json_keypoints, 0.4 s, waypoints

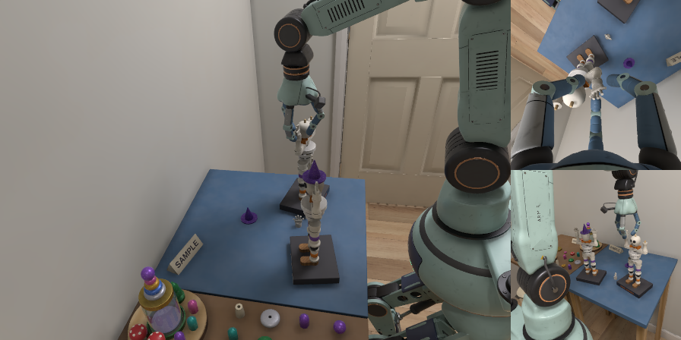R 358 -68 1074, -1 -2 -100, 98 21 -1, 38, tips 0 -27 146, 23 13 146, -23 14 146. Base. Camera 241 736 1549, 23 -78 -59, -97 -23 -8
{"arm": {"points": [359.4, -65.8, 1194.4, 329.8, -74.5, 1074.8, 386.5, -62.4, 1074.0], "thumb": [0.0, -27.0, 146.5], "index": [23.3, 13.5, 146.4], "middle": [-23.3, 13.7, 146.5]}, "base": [0.0, 0.0, 0.000]}

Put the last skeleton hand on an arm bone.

{"arm": {"points": [365.0, -64.6, 1254.9, 334.5, -73.5, 1135.4, 393.2, -61.1, 1134.5], "thumb": [0.0, -27.8, 146.4], "index": [23.8, 13.8, 146.3], "middle": [-23.5, 13.7, 146.4]}, "base": [-0.3, -0.1, 0.000]}
